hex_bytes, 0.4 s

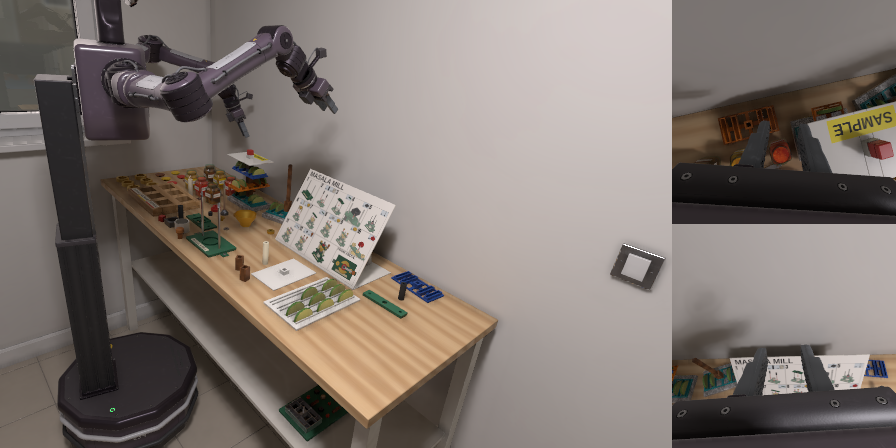R -3 192 1331, 54 62 57, 73 0 -69, 37. L -371 433 1915, 39 91 13, 43 -6 -90, 32. Base. Camera 721, 4 40 92, 99 -10 0

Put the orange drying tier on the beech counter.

800800800800800800AA164E578B6593E69A5B6B66800800800
